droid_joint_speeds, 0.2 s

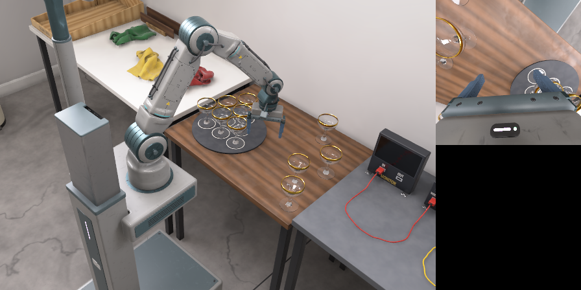R joints 13 26 -8 111 6 44 -58, 500 -157 156, 0 1 -100, -55 83 0, 110. Torso joints 489. Base. Camera -602 -916 1220, 56 51 -65, 69 -73 3

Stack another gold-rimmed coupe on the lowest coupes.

[0.31, 0.24, -0.18, -0.46, 0.09, 0.25, 0.11, 0.00, 0.000, 0.000, 0.000, 0.00]
